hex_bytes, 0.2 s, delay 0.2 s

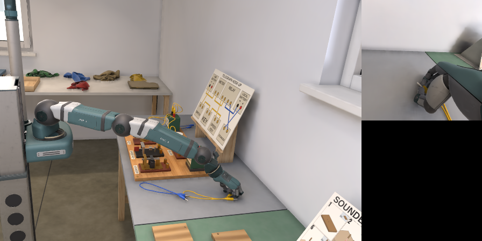R 281 758 1220, 23 93 28, 82 -3 -58, 0, tips 18 37 104, 19 55 105, 6 43 71. Base. Camera 755, 2 33 94, 100 -7 0

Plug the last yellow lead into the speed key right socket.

8387B98118068017EDFFF7FB7BA8207F583481E8008017DB800800800
